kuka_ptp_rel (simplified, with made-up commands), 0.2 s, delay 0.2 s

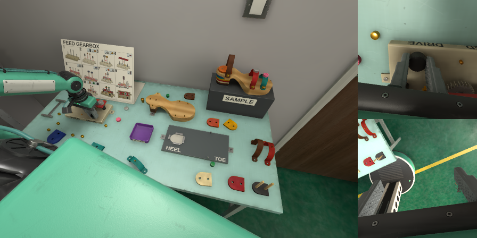R joints 147 61 -120 97 -62 108 -146, 495 -412 522, 0 0 -100, 0 -100 0, 110. L joints 33 96 -67 100 89 -54 -166, 380 643 40, 3 0 -100, -15 99 0, 24. Torso joints 675. Base. Head 27 52. Camera 120 36 659, 55 28 -79, 46 -89 0

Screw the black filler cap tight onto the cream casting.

L: PTP_REL {A1 0.05, A2 -0.19, A3 0.14, A4 -0.18, A5 0.05, A6 -0.58, A7 0.28}
L: GRIP(39.3)
